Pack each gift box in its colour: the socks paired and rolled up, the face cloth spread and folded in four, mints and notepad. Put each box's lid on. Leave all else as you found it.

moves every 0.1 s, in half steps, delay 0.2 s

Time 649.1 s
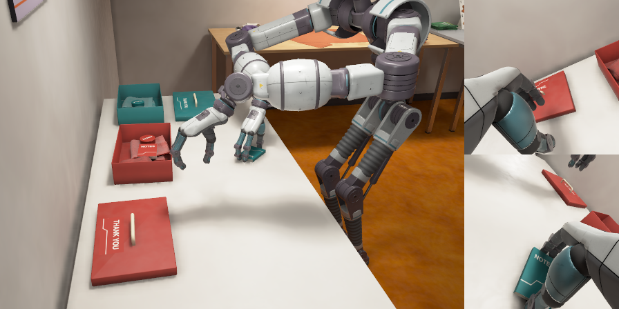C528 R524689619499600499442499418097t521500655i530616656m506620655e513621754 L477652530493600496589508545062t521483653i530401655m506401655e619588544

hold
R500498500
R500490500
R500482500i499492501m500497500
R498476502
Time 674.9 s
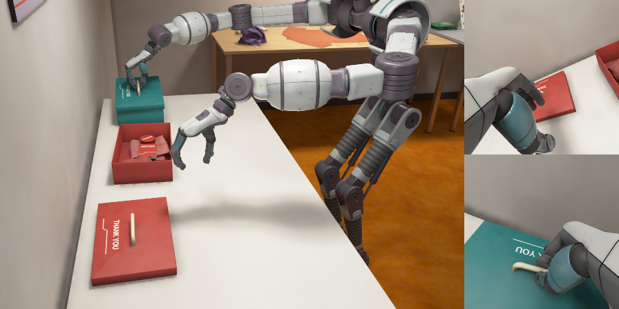C528 R395662725504599490400503496000t521549652i531562654m505559650e513596797 L477652530493600496589508545062t521483653i530401655m506401655e619588544

hold
R500504502496500498500
hold
R500504502498500500500
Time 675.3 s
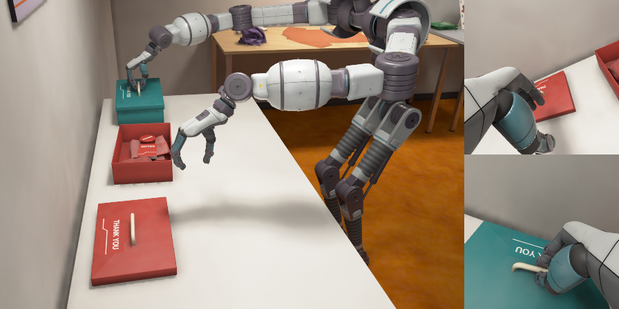C528 R396663725503599487400503498000t521549652i531562654m505559650e514597799 L477652530493600496589508545062t521483653i530401655m506401655e619588544

hold
R500504502498500500500
hold
R500502500498500500500
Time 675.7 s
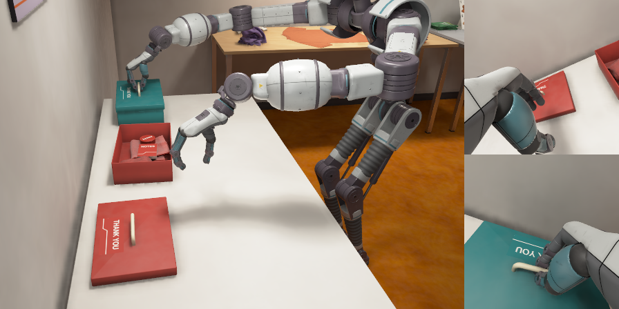C528 R396664725504599485400503498000t521549652i531562654m505559650e514597799 L477652530493600496589508545062t521483653i530401655m506401655e619588544

hold
hold
R502502500i497481491
R502506500
R500510500
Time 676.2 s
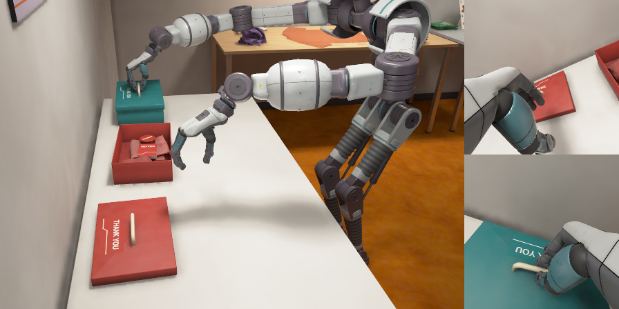C528 R396664725504599484400503498000t521549652i531562654m505559650e515598800 L477652530493600496589508545062t521483653i530401655m506401655e619588544

R500510500
R500510500498500500500
R500510502
R500510502
